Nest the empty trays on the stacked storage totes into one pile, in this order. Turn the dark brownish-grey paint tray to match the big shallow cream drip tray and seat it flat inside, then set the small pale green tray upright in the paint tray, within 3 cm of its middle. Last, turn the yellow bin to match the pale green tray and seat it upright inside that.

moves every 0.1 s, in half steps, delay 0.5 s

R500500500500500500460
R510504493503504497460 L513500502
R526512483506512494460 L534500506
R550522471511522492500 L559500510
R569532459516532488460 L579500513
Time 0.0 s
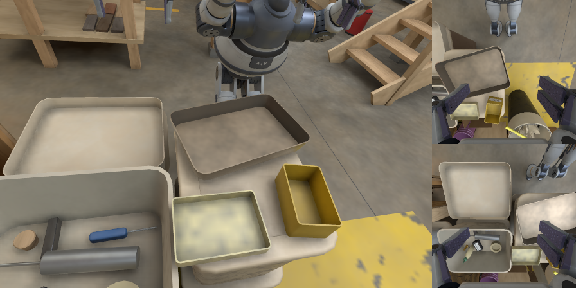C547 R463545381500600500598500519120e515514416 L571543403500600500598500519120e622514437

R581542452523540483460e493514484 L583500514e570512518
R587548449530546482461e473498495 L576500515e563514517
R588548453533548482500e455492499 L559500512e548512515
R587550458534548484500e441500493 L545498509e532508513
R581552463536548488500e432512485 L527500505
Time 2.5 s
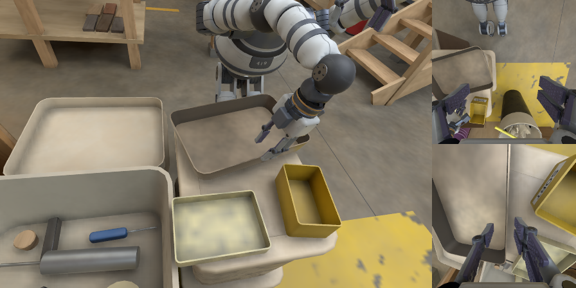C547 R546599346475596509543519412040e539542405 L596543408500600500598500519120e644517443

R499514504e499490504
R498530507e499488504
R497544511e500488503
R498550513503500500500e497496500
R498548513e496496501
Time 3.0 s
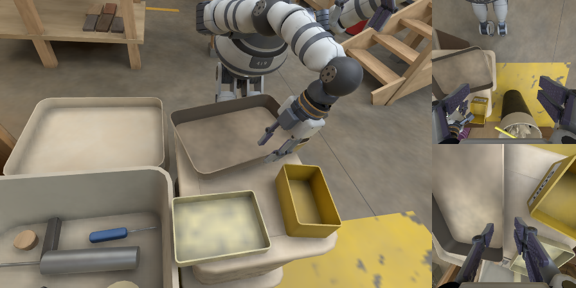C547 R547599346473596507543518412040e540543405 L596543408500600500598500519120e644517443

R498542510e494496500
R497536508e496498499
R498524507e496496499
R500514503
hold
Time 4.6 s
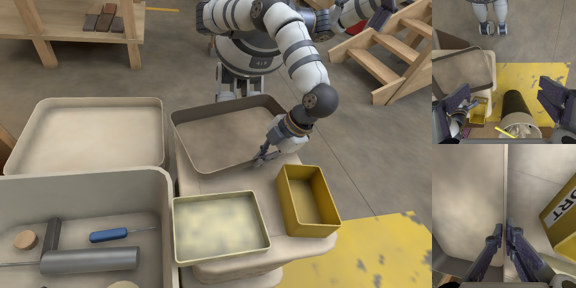C547 R546615350473596508543519412002e538541405 L596543408500600500598500519120e644517443

R499448501e480494491
R499452501506500503500e489502491
R500462500504500501500
R500478503504500501500
hold
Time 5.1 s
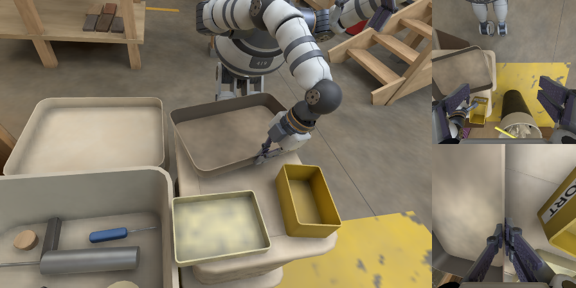C547 R546610349473596508543520412002e536539405 L596543408500600500598500519120e644517443

hold
R499498501
hold
R489498503504502501500
R469500505
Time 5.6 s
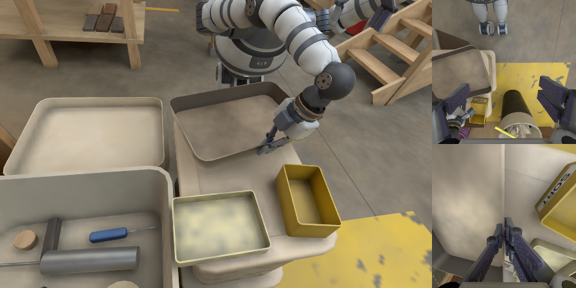C547 R546603349472596510543522412002e535539405 L596543408500600500598500519120e644517443

R440500507503504503500
R415498510503504503500
R392498512504506501500
R377498513504508501500
R368498513504510501500
R364498515504510504500
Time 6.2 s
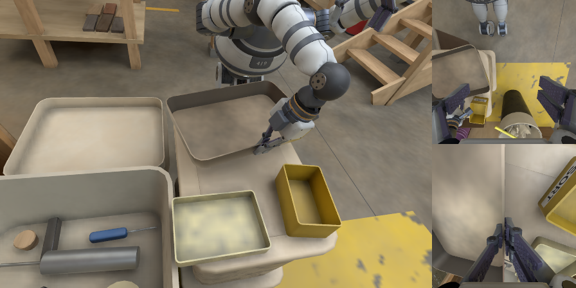C547 R540603350472595511542522412002e532535405 L596543407500600500598500519120e644517443

R361498515504510504500
R361498515504510504500
R361498515503510503500
R361500512503510503500e424500499
R361500512503510503500
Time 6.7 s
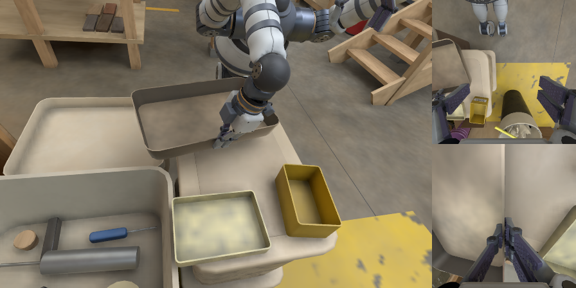C547 R510603352474596512536522409002e517524408 L596543408500600500598500519120e644517443

R360498513504510504500
R358498515503510503500
R360500513503508503500
R361506512503508503500
R365514510501508504500
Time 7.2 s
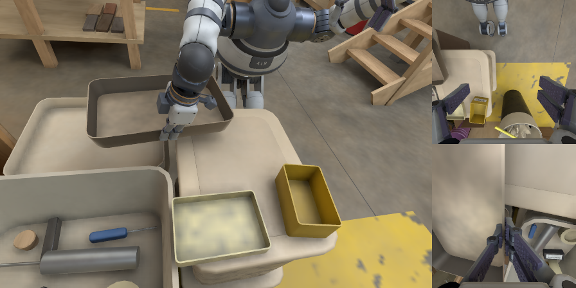C547 R476604355475596515529522407002e498521408 L596543408500600500598500519120e644517443

R375528512501510504500
R389546512501508504500
R412566507501506504500
R442582503
R469590502503502503500
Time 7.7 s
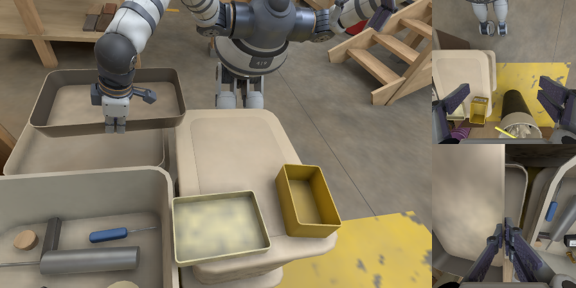C547 R441605358476596517523522405002e479529408 L596543407500600500598500519120e644517443

R487592501
R497588500
R501578499
R503564500
R501550501
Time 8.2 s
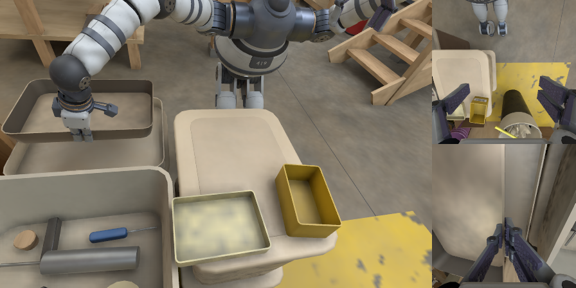C547 R422623360476595518518522404002e469545404 L596543408500600500598500519120e644517443

R501538501
R501530501
R501520501
hold
hold
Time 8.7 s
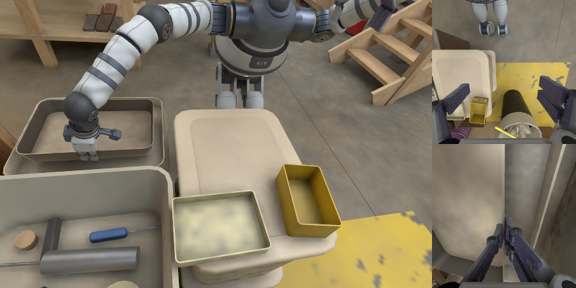C547 R421642360475595518518523404002e468557401 L596543407500600500598500519120e644517443

hold
R501502501500500500534
hold
hold
hold
hold
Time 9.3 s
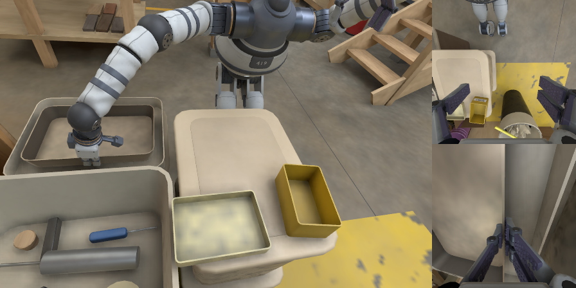C547 R422646360476595518518522404002e468561400 L596543408500600500598500519120e644517443

hold
hold
hold
R500490497
R500472494e494486503
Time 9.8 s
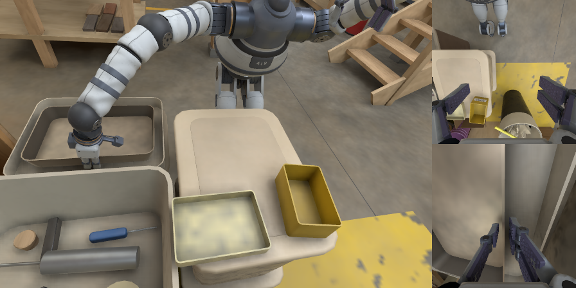C547 R422647360476595518518522404040e468560400 L596543408500600500598500519120e644517443

R503446489e494472506
R505422485
R517402475499494501500
R539396468497486500500
R566400459494476500500
R588414456494466500500
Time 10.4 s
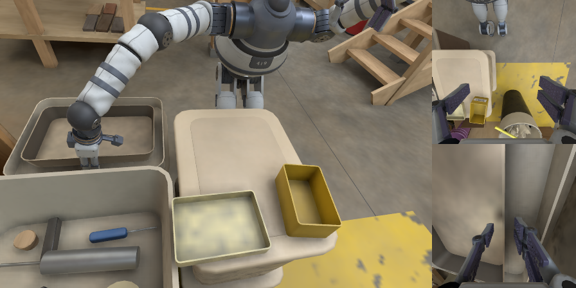C547 R422643359476595518518522404040e468558401 L596543407500600500598500519120e644518443

R608434454492460500500
R618452453490454498500
R622464454489452497500
R625470454489452497500
R627474453489452497500
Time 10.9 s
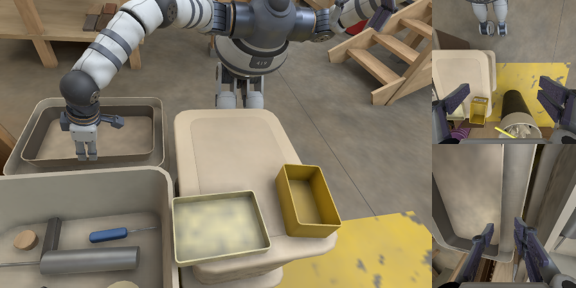C547 R431619352474596511529519406040e475539403 L596543408500600500598500519120e644517443

R627476453489450497500
R625476451487450498500e535482508
R625476451487452498500
R628476448489450497500
R628476448487450496500
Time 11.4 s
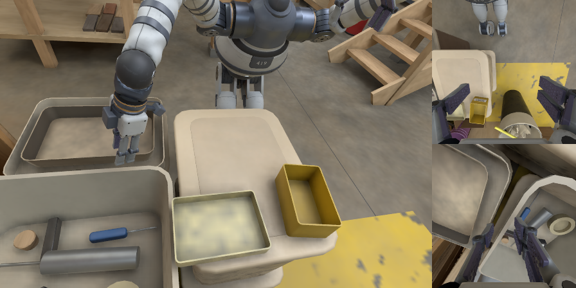C547 R461608340474596492564511424040e489526406 L596543408500600500598500519120e644517443

R625478448487452496500
R627476447486452497500
R624480447487452498500
R621484450489452497500
R611494454489456497500
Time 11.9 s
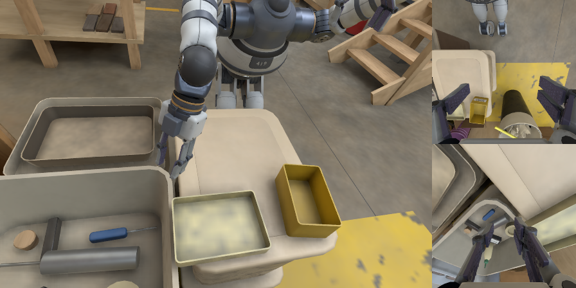C547 R493602328482594473590505457040e499523407 L596543408500600500598500519120e644517443

R598502458489462497500
R580514465492468497500
R563526473493476496500
R541534479494484497500
R520534489496492499500
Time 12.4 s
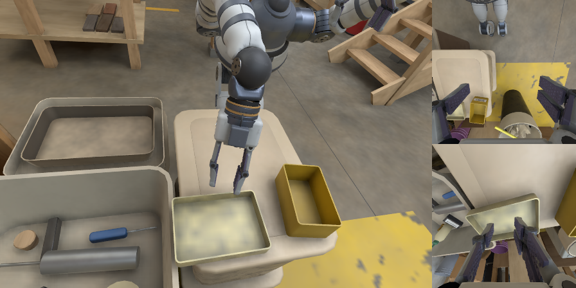C547 R524597316498591459600501496040e508530402 L596543408500600500598500519120e644517443

R506524494
hold
R499504499
hold
hold
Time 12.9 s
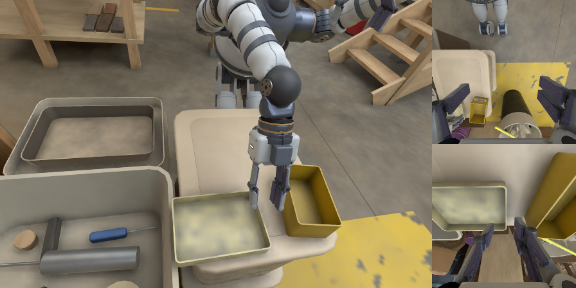C547 R541602309508589455598500518040e513539398 L596543408500600500598500519120e644517443

R500514500
R500530500
R500544497
R500544497
R499536499
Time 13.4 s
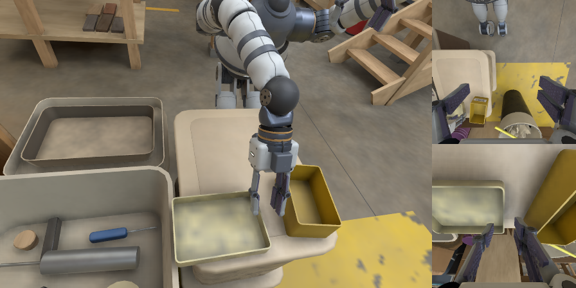C547 R541604309509588454598500519040e513539397 L596543408500600500598500519120e644517443

R500526500
R500514500
R500506500
R500502500
R500500500500500500460
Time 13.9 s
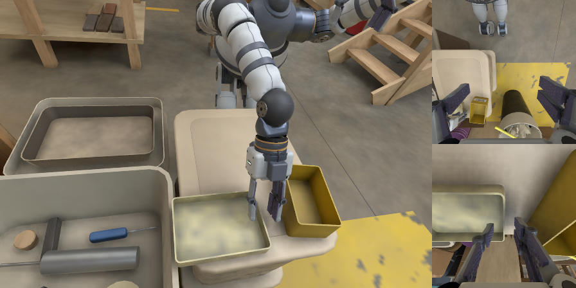C547 R541612309509588454598500519040e513543396 L596543408500600500598500519120e644517443

hold
hold
hold
hold
hold
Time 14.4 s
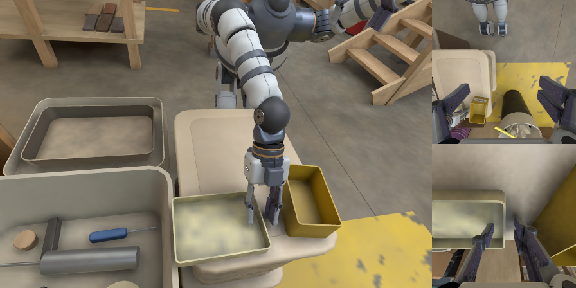C547 R541615308509588454598500519040e514544395 L596543408500600500598500519120e644517443

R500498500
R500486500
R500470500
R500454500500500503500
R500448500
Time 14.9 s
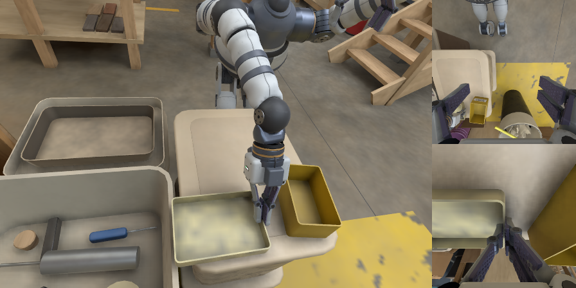C547 R541615308509588454598500519002e514544395 L596543408500600500598500519120e644517443

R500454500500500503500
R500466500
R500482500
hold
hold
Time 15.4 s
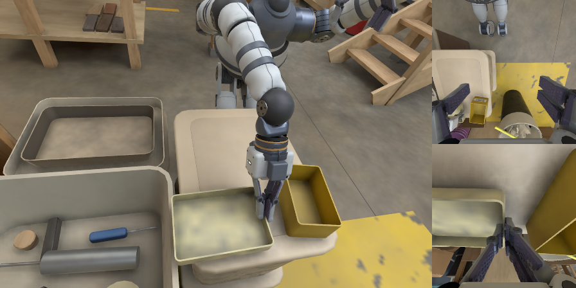C547 R541607308508588454598501519006e514541397 L596543408500600500598500519120e644517443

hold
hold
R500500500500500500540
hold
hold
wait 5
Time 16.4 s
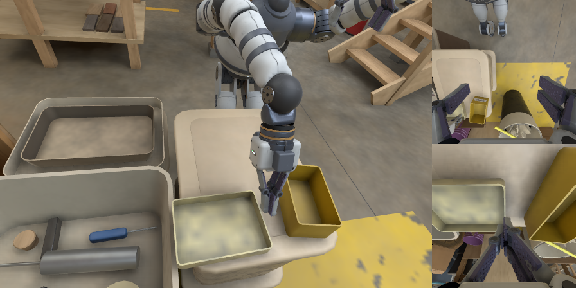C547 R541603309508588454598501519000e514540397 L596543408500600500598500519120e644517443

hold
R500510500
R500526500500498500500
R500544500
R501550499499498499500
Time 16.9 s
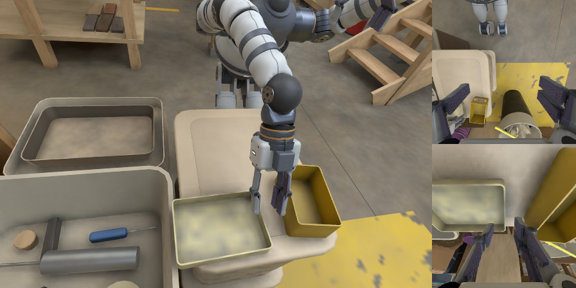C547 R541603308508588454598501519040e514540397 L596543408500600500598500519120e644517443

R501546499499498499500
R500536500
R500522500
hold
hold
R500500500500498500460
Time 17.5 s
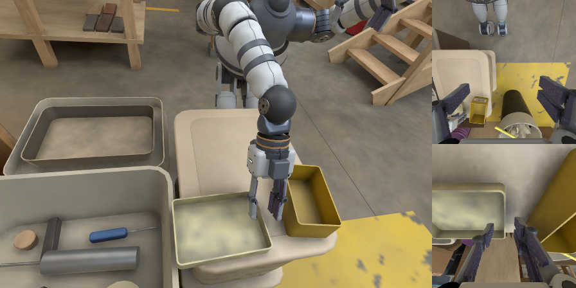C547 R541611308509588454598501520040e514543396 L596543408500600500598500519120e644517443

hold
hold
hold
hold
hold
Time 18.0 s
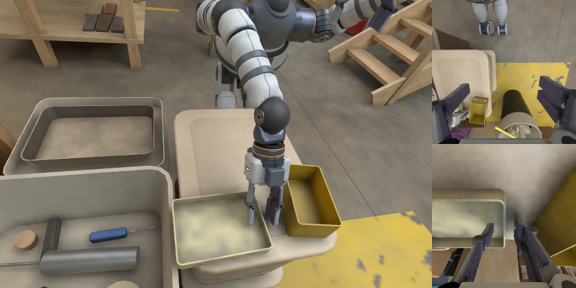C547 R541615308509588454598501521040e514544395 L596543408500600500598500519120e644517443

hold
hold
hold
R500490500
R500476500
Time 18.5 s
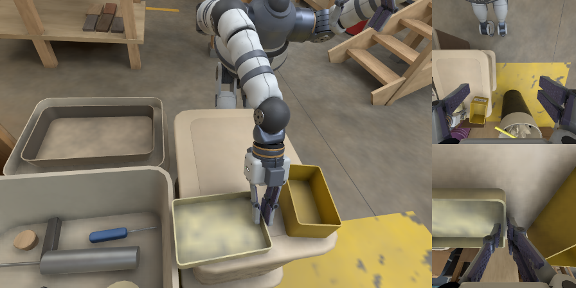C547 R541615308510588454598500521002e514544395 L596543408500600500598500519120e644517443

R500460500
R500450500500500503500
R500450500
R500458500
R500474500
R500488500
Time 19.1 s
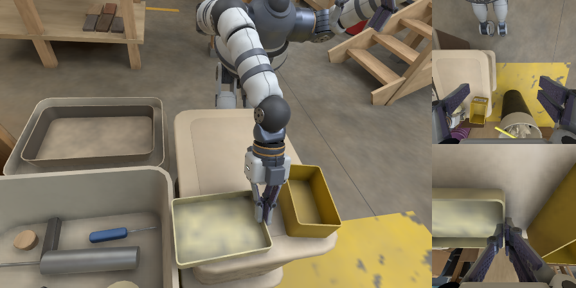C547 R541612308510588454598500521002e513542396 L596543408500600500598500519120e644517443

hold
hold
R490486507
R476474515
R450474532499502501500
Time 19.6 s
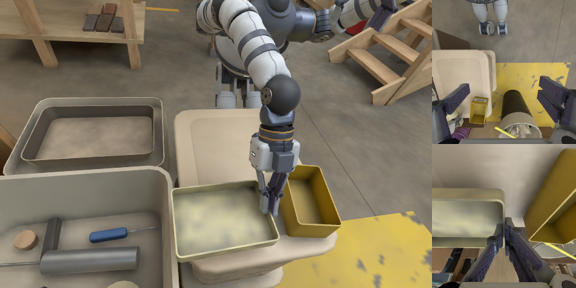C547 R541603308509588454598501521002e514540397 L596543408500600500598500519120e644517443

R427488545
R406500561
R397508566
R411512558
R434512544
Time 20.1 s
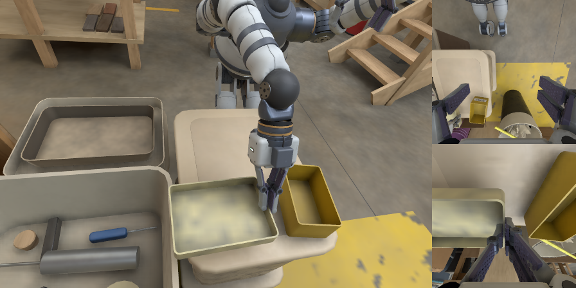C547 R538599310509588453598501521002e509533400 L596543408500600500598500519120e644517443

R449510533e457488519
R451512533503500503500e432504516
R447514537e378534518
R428516550e331570530
R411514558e318598551
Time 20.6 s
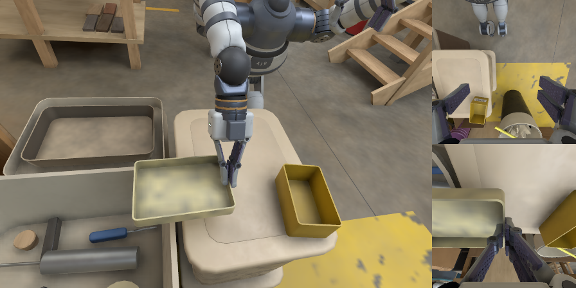C547 R516600324509588453598501521002e493520410 L596543408500600500598500519120e644517443

R400518569499502499500e332620568
R394522577e354634585
R395524584e382644597
R399528589e413648598
R404526593503502503500
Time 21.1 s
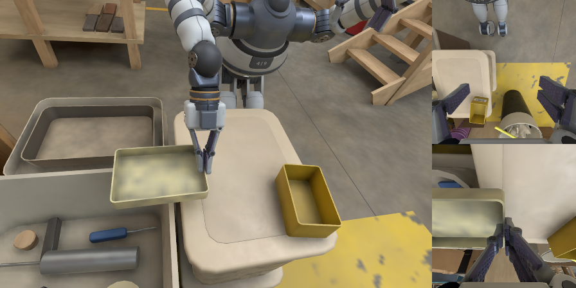C547 R502604335508588454598502521002e462531417 L596543407500600500598500519120e644517443

R404528596e463620611
R409528599e481590616
R406530602504502501500e494562620
R411530600e505550620
R416534598
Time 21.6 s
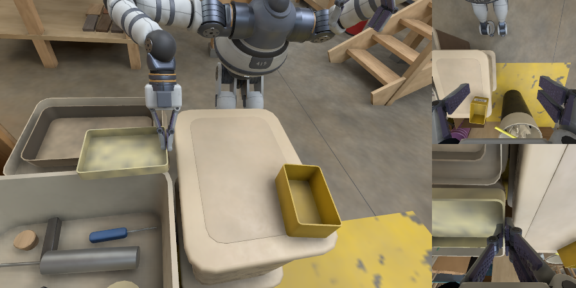C547 R476609355509587452598501520002e434567442 L596543407500600500598500519120e644517443

R423544591503500503500
R431554584
R448566561
R467578540
R484580521e517520526
